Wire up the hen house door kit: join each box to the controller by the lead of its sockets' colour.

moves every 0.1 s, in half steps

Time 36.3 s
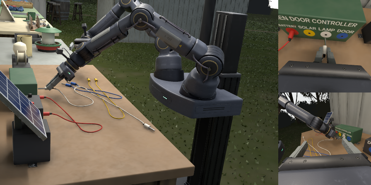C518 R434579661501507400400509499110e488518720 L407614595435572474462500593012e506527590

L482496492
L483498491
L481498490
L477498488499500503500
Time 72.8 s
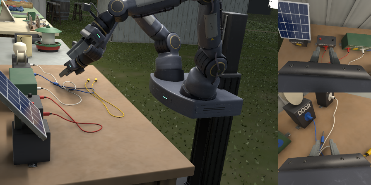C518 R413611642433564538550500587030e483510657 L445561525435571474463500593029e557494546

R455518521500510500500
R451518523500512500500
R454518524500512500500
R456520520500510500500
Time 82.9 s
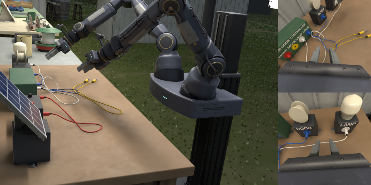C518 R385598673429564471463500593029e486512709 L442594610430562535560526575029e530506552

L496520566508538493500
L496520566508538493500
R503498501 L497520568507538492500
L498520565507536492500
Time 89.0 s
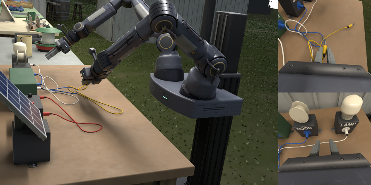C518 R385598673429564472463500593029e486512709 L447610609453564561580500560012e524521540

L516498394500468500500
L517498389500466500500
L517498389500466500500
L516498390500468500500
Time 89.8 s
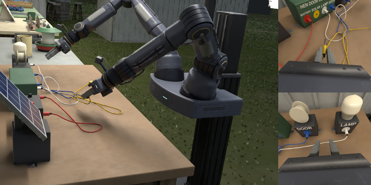C518 R385598673429564472463500593029e486512709 L454609562430564532542500591012e550521519

L518498391500468500500
L519498392500468500500
L520498390500468500500
L521498387498468501500
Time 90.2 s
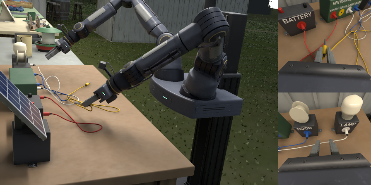C518 R385598673429564472463500593029e486512709 L458609538425564515519500598012e561522514

L518498391498468501500
L520498385500466500500
L520498390500466500500
L521498391498468501500e513496499
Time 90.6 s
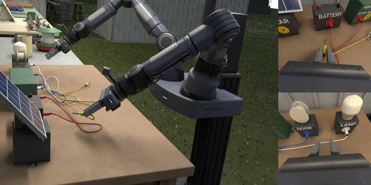C518 R385598673429564472463500593029e486512708 L462609514423564496495500600012e568523512

L521498391498468501500e505496501
L522498389499466498500e501496502
L517502392499468498500e494502501
L499510406500474500500e474510499
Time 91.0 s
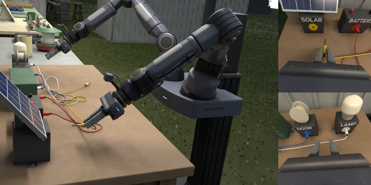C518 R385598673429564472463500593029e486512709 L466609490427564478471500596012e569522512

L479518427500482500500
L467520450498490501500
L467518475498496501500
L481510490
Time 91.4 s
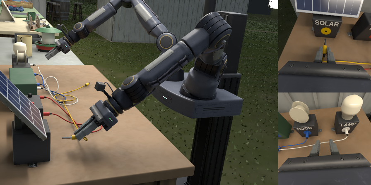C518 R385598673429564472463500593029e486512709 L460614479429564472463500593012e560526512

R503498501
hold
hold
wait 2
L502500503
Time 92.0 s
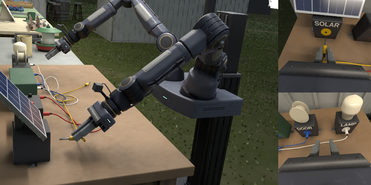C518 R385598673429564472463500593029e486512709 L459614479429564471463500593012e560527512

hold
hold
hold
L483498494502500499500
L465498488
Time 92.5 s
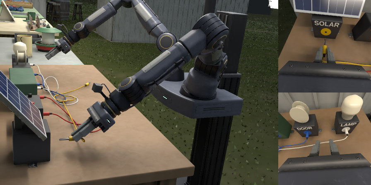C518 R386598673429564472463500593029e486512709 L458614478429564472463500593012e557526513

L464496489
L473496490
L478498490
L476498491
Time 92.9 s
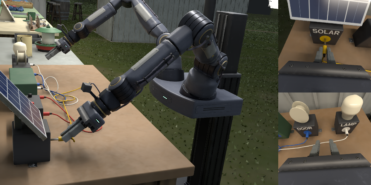C518 R385598673429564472463500593029e486512709 L451614476429565472463500593012e547526517

L472496491499500503500
L468496488498500504500
L465496488
L464494486
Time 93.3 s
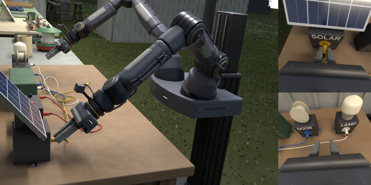C518 R386598673429564472463500593029e486512709 L446614474429564472464500593012e541527520

L470494487
L480494493
hold
L484494493
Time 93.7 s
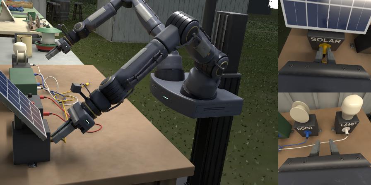C518 R386598673429564472463500593029e486512708 L444614473429565472463500593012e538528522

L494496497
L503498501499500503500
L504498502
L504498502
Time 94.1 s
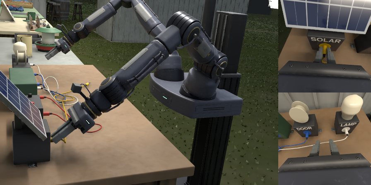C518 R385598673429564472463500593029e486512709 L444614473429564472463500593012e539527521

hold
hold
L502498503500500500518
hold
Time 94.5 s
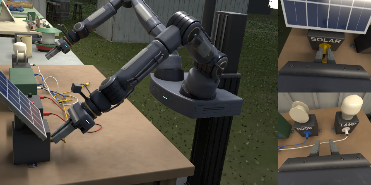C518 R385598673429564472463500593029e486512709 L444614473429564471463500593014e539527521

L504498502
hold
R503498501500502500500 L505496501
R510494497498510501500 L517488506
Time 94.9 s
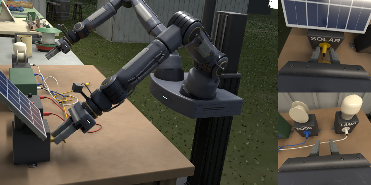C518 R385598673428564473464500593029e486511708 L445614474429564472463500593030e540527521

R518490495496518500500 L532476512
R526486492496528500500 L548462516
R531482489497534502500e514456428 L556452521
R534480490497538502500e517456417 L557448516
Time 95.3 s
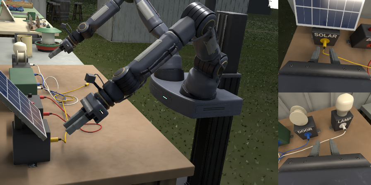C518 R391595671423563486485503599029e489505700 L455605477429564471463500593030e550519520

R534478492495540503500e520462417 L553450512
R534482492496540500500e519468425 L539460508
R534482492497538502500e519474429 L530472504
R534482492497538502500e518480439 L516486500
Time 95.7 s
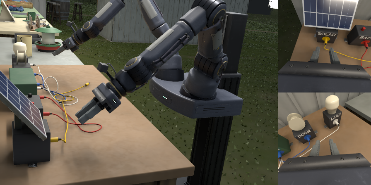C518 R398591669421561507513507599029e494497684 L463598478429564472463500593030e558511524

R536482491497538502500e518486451
R536482491498538504500 L501498502
R536484491498538504500
R536486491497538502500
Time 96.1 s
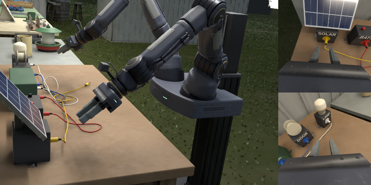C518 R405587667425560527540510591029e498495676 L463598478429564472463500593030e558510524

R536488491497538502500
R537492488497540502500
R536498486497540499500
R534506487498538497500
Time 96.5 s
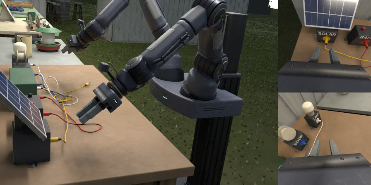C518 R413586664435561546565512575029e498495669 L463598478429564472463500593030e558510524

R533512486497538495500
R532518484496538493500
R531524482493536492500
R531528482493536492500
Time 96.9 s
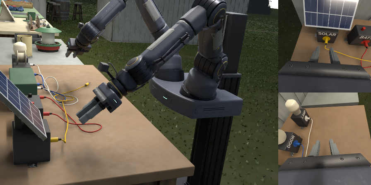C518 R420591660453566559583510554029e494499662 L463598478429564472463500593030e558510524

R531530482493536492500
R530530480492536491500
R530530480492536491500
R530528480492536493500
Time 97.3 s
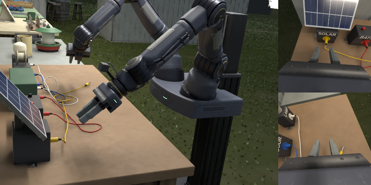C518 R426597655475571566595507529029e489505656 L463598478429564472463500593030e558510524

R531528478490538494500
R531528478490538494500
R531530478490538494500
R531530478491536496500
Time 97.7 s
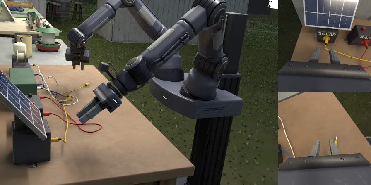C518 R433603650496576564600504501029e484511652 L463598478429564472463500593030e558510524

R530530476489536497500
R528528477489536497500
R527526478489534497500
R522520483492526498500
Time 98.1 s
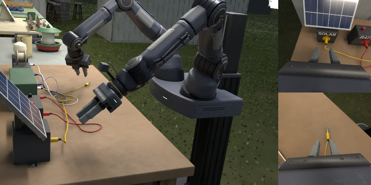C518 R438610645514581557597501476029e481516651 L463598478429564472463500593030e558510524

R516514488495518499500
hold
R503502501498504501500
R501498502
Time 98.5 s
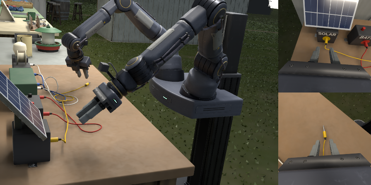C518 R440611644517582555595500470029e480517651 L463598478429564472463500593030e558510524

hold
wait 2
R500500504
hold
hold
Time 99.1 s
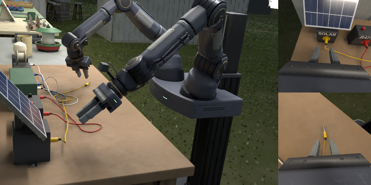C518 R440611644517582555595500470029e480517651 L463598478429564472463500593030e558510524

hold
R509516520500494500500
R515532538500490500500
R516542544500490500500
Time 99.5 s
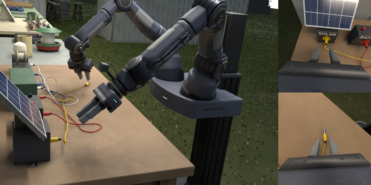C518 R442615648515582556597500474029e480516652 L463598478429564472463500593030e558510524

R515544538500492500500
R510542526
R505534513
R502520508
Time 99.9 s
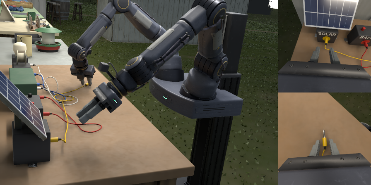C518 R443624653513582556597500477029e478518653 L463598478429564472463500593030e558510524

hold
hold
R501498502498500501470
hold
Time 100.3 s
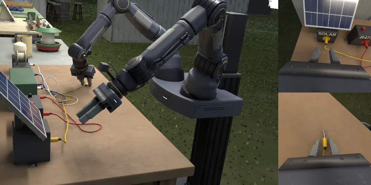C518 R443624653513582556597500477029e478519653 L463598478429564472463500593030e558510524

hold
hold
hold
hold
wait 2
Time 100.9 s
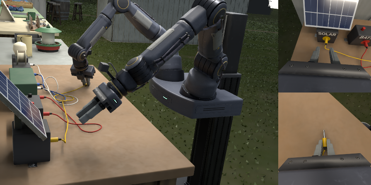C518 R443624653513582556597500477012e478518654 L463598478429564472463500593030e558510524

R503472501
R502446499500498500500
R498434492500490500500
R496438484500482500500
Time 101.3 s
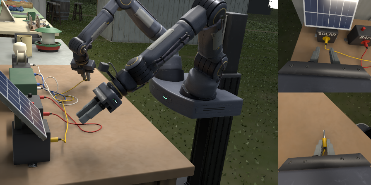C518 R443615652511582556598500480012e481513655 L463598478429564472463500593030e558510524

R492462474500472500500
R489486469502464499500
R487498466502462499500
R488500463500462500500
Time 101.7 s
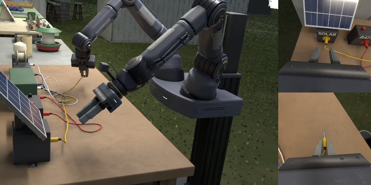C518 R440610646498582558600500504012e484511653 L463598478429564472463500593030e558510524

R489500465498462501500
R489498465498462501500
R488498463500460500500
R486498464500462500500
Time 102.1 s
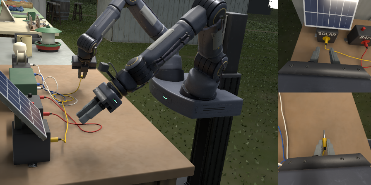C518 R438610637482582555595500532012e486510650 L463598478429564472463500593030e558510524

R488498463498462501500
R490498462498462501500
R491498464500462500500
R488500463500462500500
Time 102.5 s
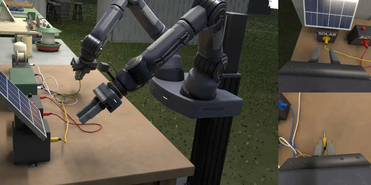C518 R435610629467582547582500558012e488509649 L463598478429564472463500593030e558510524

R488500463500462500500
R490498462498462501500
R492498461498462501500
R492498461500462500500
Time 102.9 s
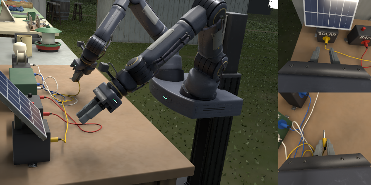C518 R433610621455582536563500578012e489508648 L463598478429564472463500593030e558510524

R491498459500460500500e506498494
R491498459498462501500
R492498461498462501500
R490498462500462500500
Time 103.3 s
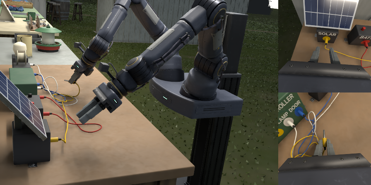C518 R431610611447582522538500592012e490507648 L463598478429564472463500593030e558510524

R492498461500460500500
R493498460500462500500
R493498460498462501500
R493498460498462501500
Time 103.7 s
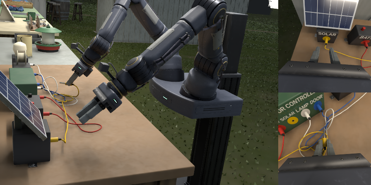C518 R429610602443582506510500599012e489508649 L463598478429564472463500593030e558510524

R494498462500462500500
R493498460500462500500
R493498460499462498500
R491498459497462499500
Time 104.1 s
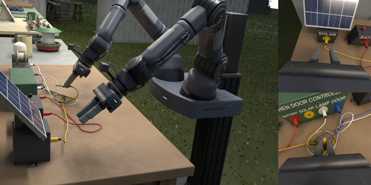C518 R428610593444582490482500598012e487509651 L463598478429564472463500593030e558510524

R477508460498468501500
R464518461500474500500
R460522470500484500500
R462520482
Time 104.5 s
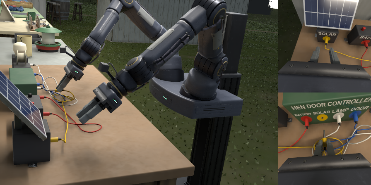C518 R421613585447582479464500593012e481516651 L463598478429564472463500593030e558510524

R480510493
R493502499
hold
hold
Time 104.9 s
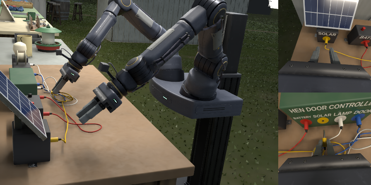C518 R418615584447582479463500593012e479518650 L463598478429564472463500593030e558510524

R483498494
R465496488
R462498490
R472498491
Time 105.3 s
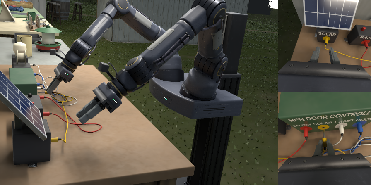C518 R411615581447582479463500593012e476523650 L463598478429564472463500593030e558510524

R476498491
R474498492
R470496492
R469496490499500503500
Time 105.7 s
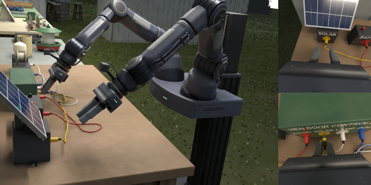C518 R406615579447582479463500593012e474527649 L463598478429564472463500593030e558510524

R464496489
R463496487497500506500
R470496492
R478494494
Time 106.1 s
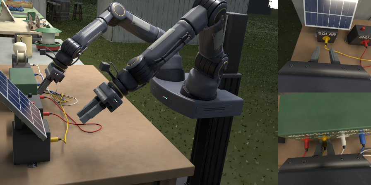C518 R403615578447583480463499593012e473532648 L463598478429564472463500593030e558510524

hold
R481494495
R490496499498500504500
R501498502
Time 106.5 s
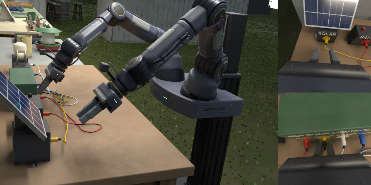C518 R403615578447583480463499593012e472531648 L463598478429564472463500593030e558510524

R502498503
R504498502498500501500
hold
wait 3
R502498503500500500518
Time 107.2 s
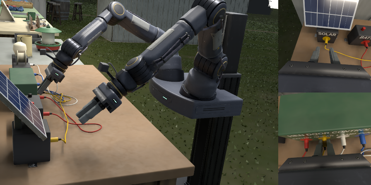C518 R403615578447582479463500593012e473530648 L463598478429564472463500593030e558510524

hold
hold
hold
hold
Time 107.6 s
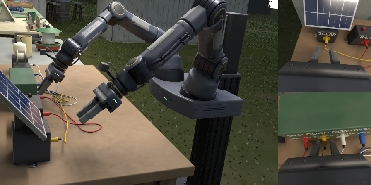C518 R403615578447582479463500593030e473530649 L463598478429564472463500593030e558510524

hold
R512490505
R532478512
R551458521
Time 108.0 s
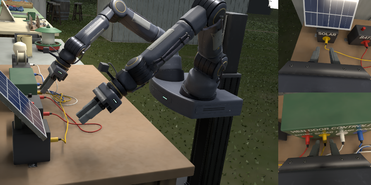C518 R407612579447582479463500593030e474527650 L463598478429564472463500593030e558510524

R564440528
R571428531
R572426530e548426535
R572426530
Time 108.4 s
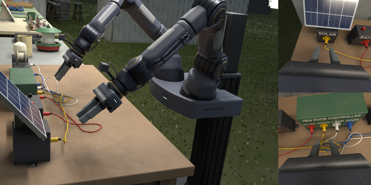C518 R422597585447582479463500593030e483511657 L463598478429564472463500593030e558510524

R572428530
R563438526
R546452520
R529470514
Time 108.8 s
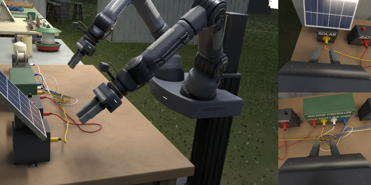C518 R434585590447582479463500593030e492500665 L463598478429564472463500593030e558510524

R513488506
hold
hold
hold
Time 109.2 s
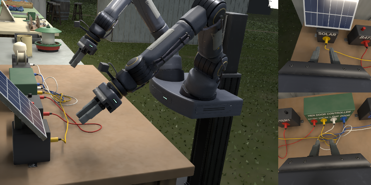C518 R435585590447582479463500593030e493499666 L463598478429564472463500593030e558510524

hold
hold
hold
hold
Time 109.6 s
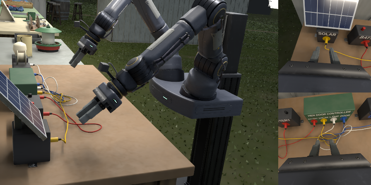C518 R435585590447582479463500593030e493499666 L463598478429564472463500593030e558510524

hold
hold
hold
hold
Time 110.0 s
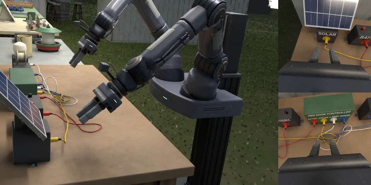C518 R435585590447582479463500593030e493499666 L463598478429564472463500593030e558510524

done
